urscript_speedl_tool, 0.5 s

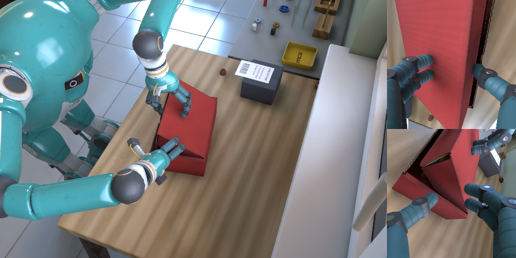R -63 870 627, 32 53 78, 71 -68 18, 35, tips 0 -27 145, 12 25 146, -12 26 147. L -58 866 765, 22 97 -5, -95 23 19, 50, tips 0 36 145, 12 -32 146, -12 -32 146. Base. Camera 1000, 0 78 63, 100 0 0

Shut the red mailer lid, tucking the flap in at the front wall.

speedl(in_tool([-0.018, -0.016, -0.100, 0.00, 0.00, 0.00]), a=5) # right
rq_move(185) # right
set_thumb([0.000, 0.000, 0.000]) # right
set_index([0.000, 0.000, 0.000]) # right
set_middle([0.000, 0.000, 0.000]) # right
speedl(in_tool([0.000, -0.001, 0.001, 0.02, 0.00, 0.00]), a=5) # left
rq_move(184) # left
set_thumb([0.000, 0.000, 0.000]) # left
set_index([0.000, 0.000, 0.000]) # left
set_middle([0.000, 0.000, 0.000]) # left
set_base([0.000, 0.000, 0.000])
